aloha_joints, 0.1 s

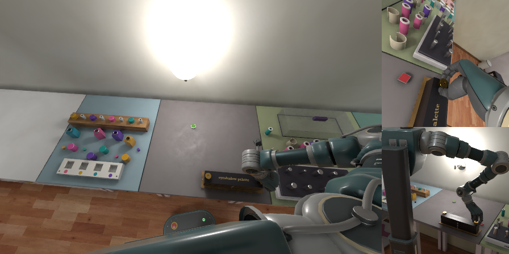R joints 51 65 -114 112 -134 85 6, 228 -362 88, -1 -1 -100, -46 -89 1, 22, tips 15 27 125, 24 64 126, 7 66 126, -10 40 66, -21 39 60. Torso joints 895. Base. Camera 119 -17 822, 52 -9 -85, -17 -99 0
[0.893, 1.142, -1.988, 1.958, -2.338, 1.481, 0.105, 0.23, 0.015, 0.027, 0.125, 0.024, 0.064, 0.126, 0.007, 0.066, 0.126, -0.010, 0.040, 0.066, -0.021, 0.039, 0.060, 0.895, 0.000, 0.000, 0.000]

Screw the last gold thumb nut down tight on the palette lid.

[0.874, 1.143, -1.905, 1.891, -2.141, 1.465, 0.237, 0.06, 0.016, 0.038, 0.122, 0.023, 0.062, 0.125, 0.006, 0.060, 0.124, -0.010, 0.040, 0.063, -0.021, 0.039, 0.057, 0.895, 0.000, 0.000, 0.000]
